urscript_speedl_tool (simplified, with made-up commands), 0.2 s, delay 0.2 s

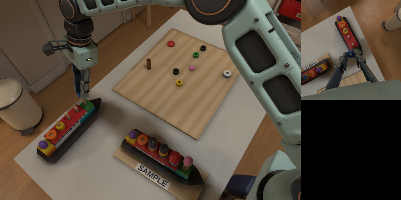R -243 577 428, -22 96 -20, -67 0 75, 26. Base. Camera 767, -2 83 55, 100 2 0

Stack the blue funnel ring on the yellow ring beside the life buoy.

speedl(in_tool([0.185, 0.023, 0.089, 0.11, 0.02, -0.37]), a=5)
rq_move(228)
set_base([0.000, 0.000, 0.00])
